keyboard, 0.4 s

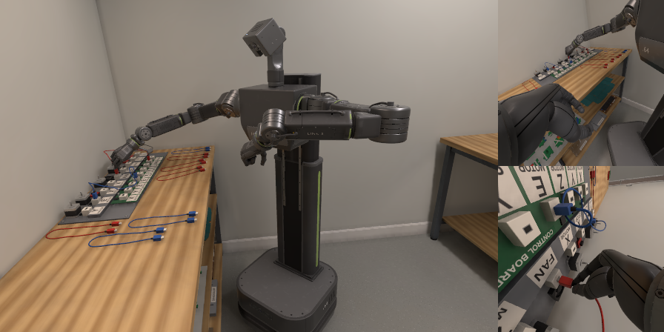R -654 456 1288, -72 69 7, -10 -1 -99, 0, tips 11 32 105, 15 45 106, 6 37 58, -8 34 52, -17 33 47. L 6 330 896, 19 88 44, 92 0 -40, 13, tips 13 -21 104, 13 -58 105, 6 -37 62, -8 -34 55, -18 -32 50. Base. Camera 526, -2 36 93, 100 6 0

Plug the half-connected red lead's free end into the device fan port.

R> d1 f1 e1 thumb 0 -1 1 index -1 2 1 middle 0 0 -3 ring 0 0 -3 little -1 0 -2 L> d1 s1
